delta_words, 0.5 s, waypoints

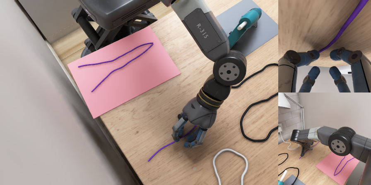R 119 609 75, -34 75 -57, 34 -47 -82, 27, tips 0 -20 123, 20 0 123, 0 20 123, -20 0 123. Camera 1515, 0 95 32, 100 0 0

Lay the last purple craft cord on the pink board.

R left 9 down 9 away 14 cw 6 open 1t500500499i500500500m500499500r501500499
